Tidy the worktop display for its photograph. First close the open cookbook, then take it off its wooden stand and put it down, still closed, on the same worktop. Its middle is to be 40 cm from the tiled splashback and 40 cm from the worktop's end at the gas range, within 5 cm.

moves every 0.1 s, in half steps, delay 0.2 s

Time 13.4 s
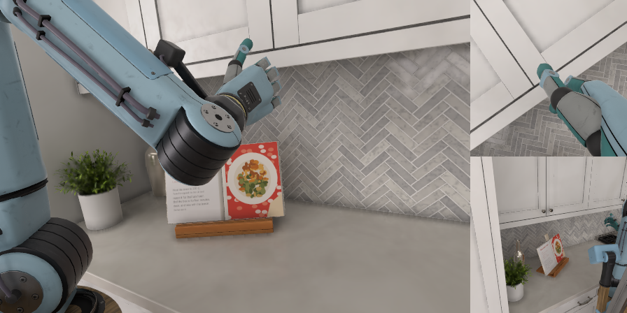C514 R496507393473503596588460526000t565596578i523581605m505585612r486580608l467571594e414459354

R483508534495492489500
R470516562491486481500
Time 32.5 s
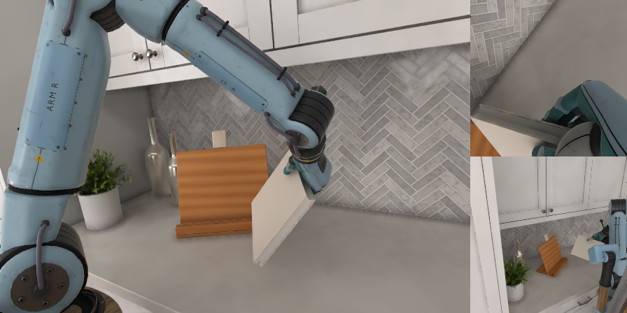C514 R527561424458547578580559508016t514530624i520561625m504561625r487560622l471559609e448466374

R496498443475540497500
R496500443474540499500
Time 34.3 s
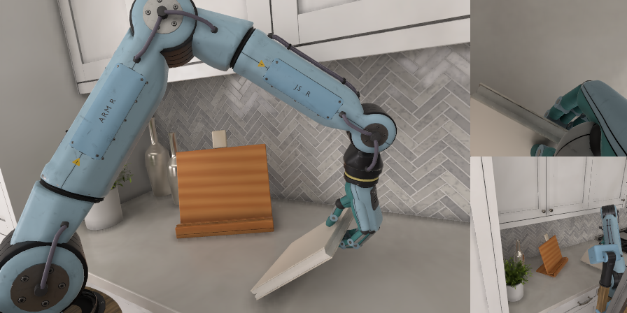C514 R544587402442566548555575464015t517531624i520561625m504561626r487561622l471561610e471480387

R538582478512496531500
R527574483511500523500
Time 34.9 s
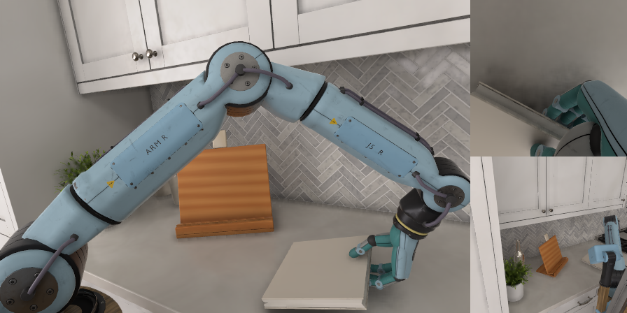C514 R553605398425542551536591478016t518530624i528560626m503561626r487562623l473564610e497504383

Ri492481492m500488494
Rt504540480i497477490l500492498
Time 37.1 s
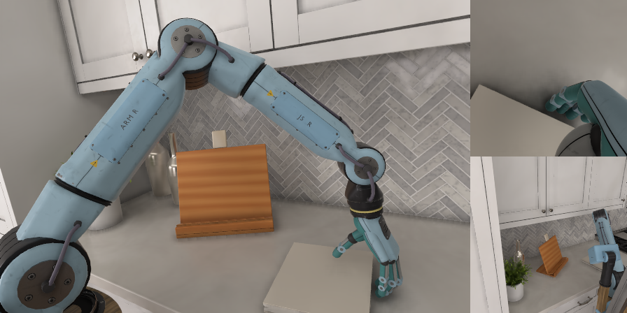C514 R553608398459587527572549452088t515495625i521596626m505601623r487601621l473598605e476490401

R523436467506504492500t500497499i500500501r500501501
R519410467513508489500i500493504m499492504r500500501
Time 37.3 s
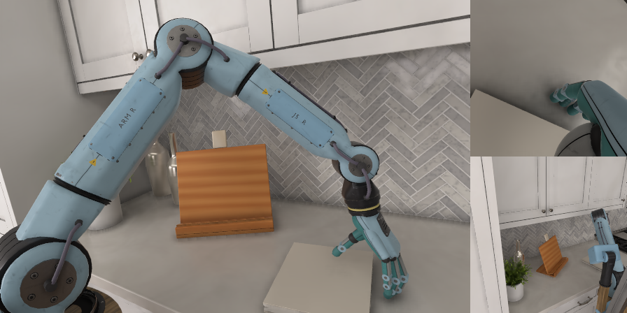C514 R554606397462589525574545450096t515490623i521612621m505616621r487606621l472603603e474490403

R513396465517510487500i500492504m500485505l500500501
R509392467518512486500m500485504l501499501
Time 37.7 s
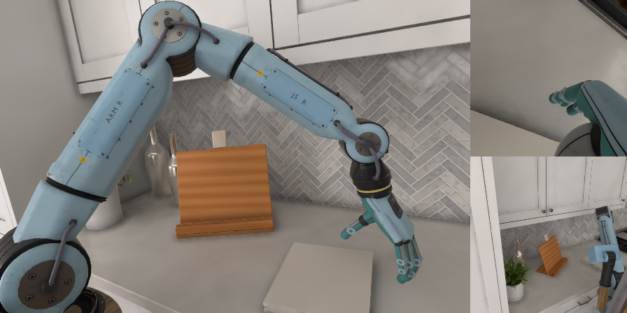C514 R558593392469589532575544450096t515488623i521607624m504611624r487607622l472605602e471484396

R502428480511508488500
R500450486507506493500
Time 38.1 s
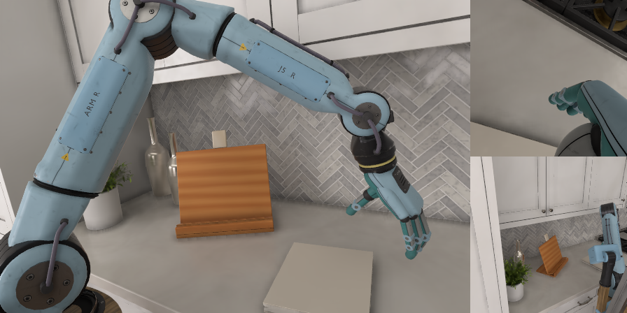C514 R560578388478589541575542449096t515488623i521606624m504607625r487607622l472604602e463476388

hold
hold
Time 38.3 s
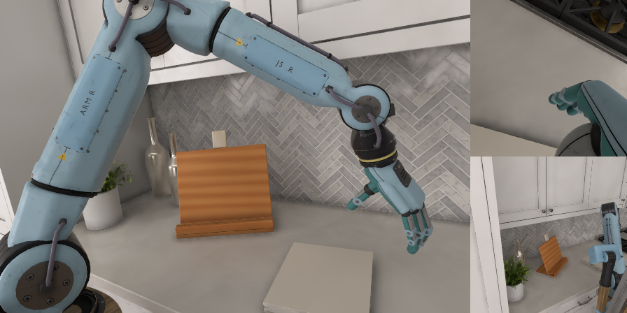C514 R560576387479588542575542449096t515488623i521606624m504607625r487607622l472605602e462475387

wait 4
R496500502
hold
hold
hold
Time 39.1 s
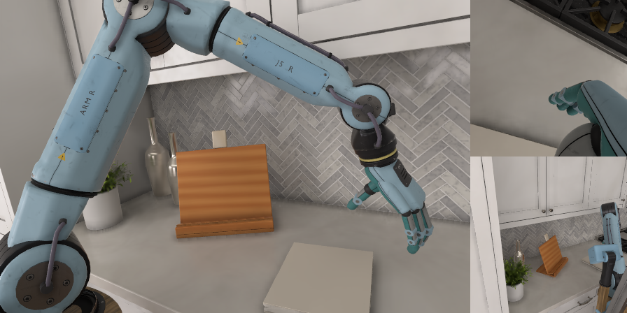C514 R560576387479588542575542449096t515488623i521606624m504607625r487607622l472605602e462475387

hold
hold
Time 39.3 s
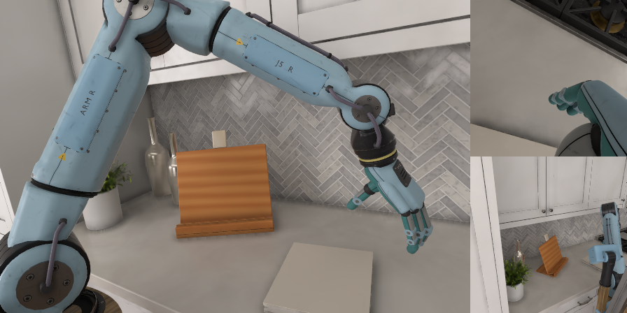C514 R560576387479588542575542449096t515488623i521606624m504607625r487607622l472605602e462475387

hold
hold
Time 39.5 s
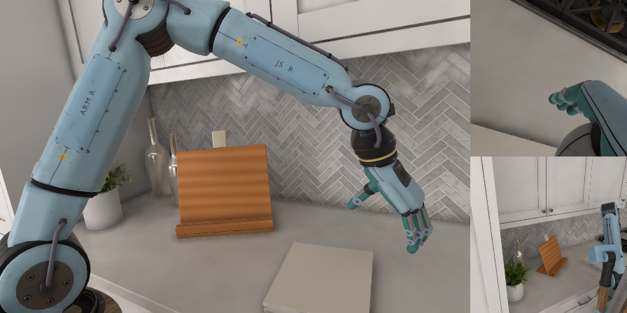C514 R560576387479588542575542449096t515488623i521606624m504607625r487607622l472605602e462475387

hold
hold
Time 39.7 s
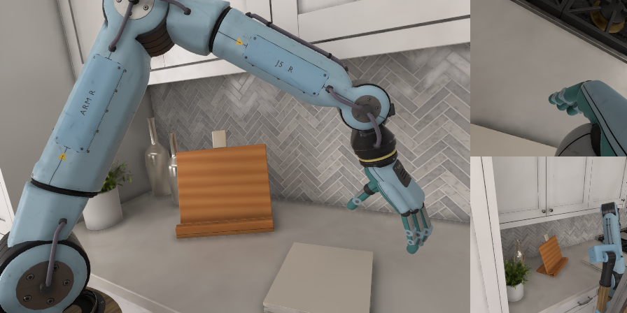C514 R560576387479588542575542449096t515488623i521606624m504607625r487607622l472605602e462475387

hold
hold
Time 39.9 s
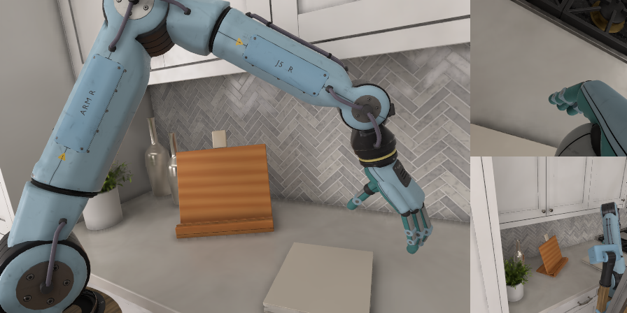C514 R560576387479588542575542449096t515488623i521606624m504607625r487607622l472605602e462475387

done
